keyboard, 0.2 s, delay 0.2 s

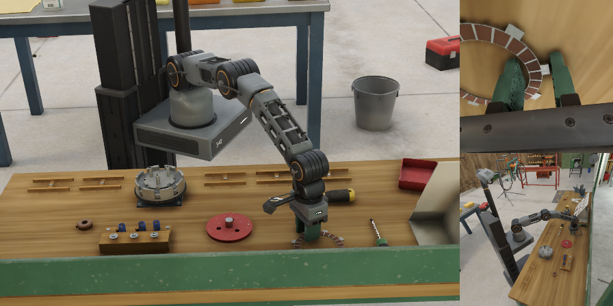R 154 928 1228, 0 100 0, -41 0 91, 31. Base. Camera 1740, -2 49 87, 100 4 0

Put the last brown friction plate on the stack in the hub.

> r4 x31
